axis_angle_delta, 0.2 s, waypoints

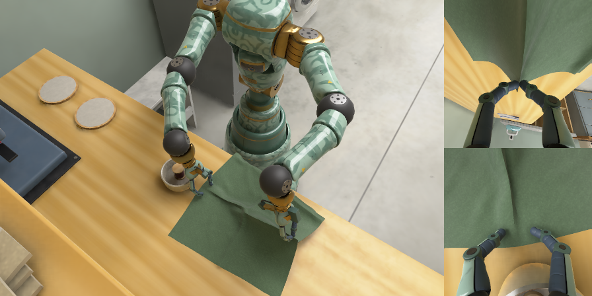R 519 138 15, 3 45 -89, 100 -9 -2, 29, tips 0 -20 97, 0 20 97. L 528 406 80, 15 42 -90, -99 6 -14, 0, tips 0 7 96, 0 -4 95. Camera 812 462 845, -43 -36 -83, -58 81 -5

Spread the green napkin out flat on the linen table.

right position: -0.1 0.5 -0.2; rotation: 0.98 -0.20 0.01 1.8; gripper: 3.8; thumb: 0.0 -0.4 0.0; index: 0.0 0.5 0.0
left position: 0.0 0.0 0.0; thumb: 0.0 -0.6 -0.3; index: 0.0 0.6 -0.2
